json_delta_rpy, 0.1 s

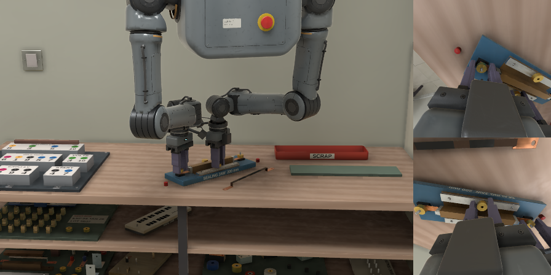R 333 -32 48, 0 0 -100, -71 70 0, 26. L 308 110 48, 0 0 -100, 68 -74 1, 31. Base. Camera -1661 488 713, 94 -23 -27, -24 -97 -1

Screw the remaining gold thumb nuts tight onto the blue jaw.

{"right": {"position": {"x": -0.5, "y": -0.4, "z": 0.0}, "rotation": {"roll": 0.0, "pitch": -0.1, "yaw": 1.4}, "grip": 0.01}, "left": {"position": {"x": 0.4, "y": -1.1, "z": -0.5}, "rotation": {"roll": -0.1, "pitch": -0.1, "yaw": 1.1}, "grip": 0.00}}
